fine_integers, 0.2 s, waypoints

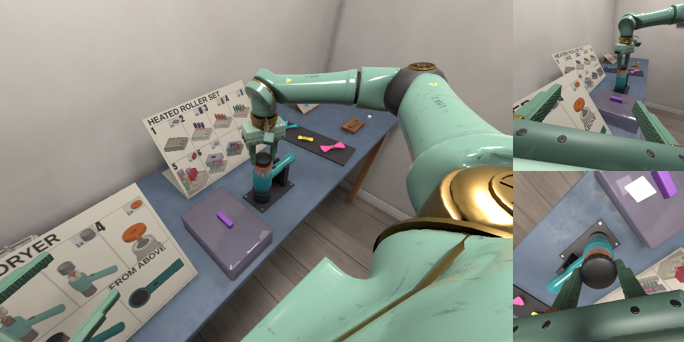R 460 -374 193, 0 0 -100, 35 94 0, 51. L 349 83 291, 51 -85 -13, -85 -48 -23, 110. Base. Camera 99 -51 625, 54 -45 -71, -64 -77 0
46029,-37380,19279,-5580,-30868,-6,5066,34865,8292,29093,16516,-12037,16450,11000,0,0,0

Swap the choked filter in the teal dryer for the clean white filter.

46110,-37310,19234,-3417,-31220,-122,6666,34917,8279,29080,16520,-12036,16442,11000,1,-1,0
